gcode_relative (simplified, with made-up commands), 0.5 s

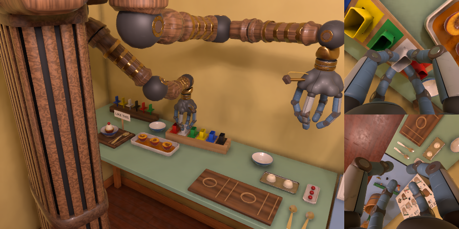R 554 -549 470, 0 0 -100, 100 9 0, 55, tips 0 -37 179, 27 0 179, 0 37 179, -27 0 179. L 670 211 94, -2 -1 -100, -90 -44 2, 40, tips 0 29 178, 20 -1 178, 0 -30 178, -20 -1 178. Base. Camera -351 -918 898, 57 70 -43, 78 -63 1

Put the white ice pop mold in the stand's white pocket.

T1 G91 G1 X0.0 Y0.0 Z0.0 A0.0 B0.0 C0.0 S55.2
T2 G91 G1 X-0.5 Y0.9 Z0.0 A0.0 B0.0 C0.0 S48.7
T2 M100 (thumb) 0.0 20.5 6.3
T2 M100 (index) 16.1 0.6 7.0
T2 M100 (middle) 0.1 -23.1 9.7
T2 M100 (ring) -15.9 0.4 6.9
